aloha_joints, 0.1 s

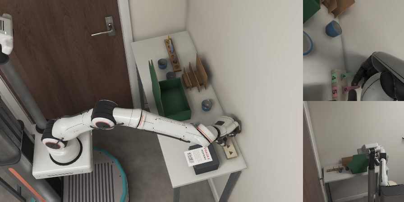R joints 15 43 65 36 52 -120, 873 -87 49, 40 -15 -90, 55 83 11, 0, tips 25 50 155, 26 79 157, 9 63 96, -14 58 86, -30 57 78. Torso joints 432. Base. Camera 470 -794 1541, 3 55 -84, 99 -12 -4
[0.258, 0.756, 1.135, 0.628, 0.910, -2.102, 0.00, 0.025, 0.050, 0.155, 0.026, 0.079, 0.157, 0.009, 0.063, 0.096, -0.014, 0.058, 0.086, -0.030, 0.057, 0.078, 0.432, 0.000, 0.000, 0.000]

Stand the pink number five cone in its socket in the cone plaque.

[0.258, 0.756, 1.135, 0.628, 0.910, -2.102, 0.04, 0.025, 0.045, 0.155, 0.026, 0.085, 0.157, 0.009, 0.062, 0.098, -0.014, 0.058, 0.088, -0.030, 0.056, 0.079, 0.432, 0.000, 0.000, 0.000]
